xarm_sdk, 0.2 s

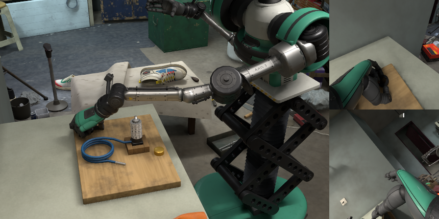R 267 -433 1093, 77 63 0, 59 -72 36, 96, tips 15 -12 123, 21 106 124, 4 106 125, -13 107 122, -28 104 102. L 702 -58 820, -9 -35 -93, -97 24 1, 19, tips 17 -22 106, 17 -69 107, 7 -43 74, -10 -40 66, -22 -39 59. Base. Camera 920 1068 1583, -35 -78 -52, -91 41 0
right.set_servo_cartesian([266.6, -433.3, 1093.0, 90.6, -69.2, 128.9])
right.set_gripper_position(850)
right.move_thumb(14.9, -12.0, 123.1)
right.move_index(21.1, 105.6, 124.2)
right.move_middle(3.9, 106.3, 125.3)
right.move_ring(-12.6, 106.7, 121.6)
right.move_little(-28.1, 104.4, 102.2)
left.set_servo_cartesian([701.7, -58.5, 820.4, 179.6, -21.2, -103.7])
left.set_gripper_position(170)
left.move_thumb(16.8, -21.9, 106.3)
left.move_index(17.0, -68.9, 107.3)
left.move_middle(6.6, -43.3, 73.7)
left.move_ring(-9.9, -40.1, 65.9)
left.move_little(-21.6, -39.0, 59.2)
base.move(0.0, 0.0, 0.0)

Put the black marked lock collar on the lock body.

right.set_servo_cartesian([266.6, -433.3, 1093.0, 90.5, -69.2, 128.9])
left.set_servo_cartesian([701.7, -58.6, 821.5, 179.7, -21.3, -103.8])
left.set_gripper_position(28)
left.move_thumb(17.0, -29.6, 104.5)
left.move_index(18.0, -62.2, 104.7)
left.move_middle(6.6, -43.3, 71.4)
left.move_ring(-9.9, -40.1, 63.5)
left.move_little(-20.7, -39.9, 57.3)
base.move(0.0, -0.2, 0.0)
